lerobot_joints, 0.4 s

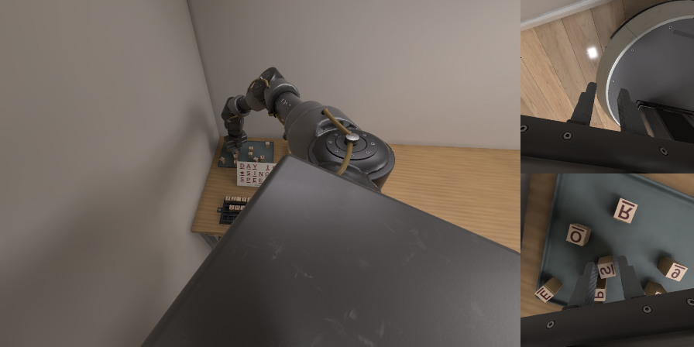R joints 80 48 -125 57 -42 10 -43, 565 -572 883, 13 -7 -99, -48 -88 -1, 30. L joints 7 11 -119 30 -1 -17 119, 73 254 480, 0 0 -100, 0 -100 0, 30. Torso joints 884. Base. Head -58 53. Camera 90 -64 1572, 32 -51 -80, -85 -53 0
{"right_j1.pos": 79.6, "right_j2.pos": 47.9, "right_j3.pos": -125.5, "right_j4.pos": 57.0, "right_j5.pos": -42.3, "right_j6.pos": 9.6, "right_j7.pos": -42.9, "right_grip.pos": 27, "left_j1.pos": 6.9, "left_j2.pos": 11.0, "left_j3.pos": -119.2, "left_j4.pos": 29.7, "left_j5.pos": -1.0, "left_j6.pos": -16.7, "left_j7.pos": 118.9, "left_grip.pos": 27, "t1.pos": 883.9, "forward.pos": 0.0, "left.pos": 0.0, "turn_left.pos": 0.0, "pan.pos": -57.9, "tilt.pos": 52.6}

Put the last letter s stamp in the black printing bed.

{"right_j1.pos": 79.9, "right_j2.pos": 48.1, "right_j3.pos": -125.5, "right_j4.pos": 57.2, "right_j5.pos": -42.6, "right_j6.pos": 9.5, "right_j7.pos": -42.9, "right_grip.pos": 8, "left_j1.pos": 6.9, "left_j2.pos": 11.0, "left_j3.pos": -119.2, "left_j4.pos": 29.7, "left_j5.pos": -1.1, "left_j6.pos": -16.7, "left_j7.pos": 118.9, "left_grip.pos": 27, "t1.pos": 883.9, "forward.pos": 0.0, "left.pos": 0.0, "turn_left.pos": 0.0, "pan.pos": -57.9, "tilt.pos": 52.6}
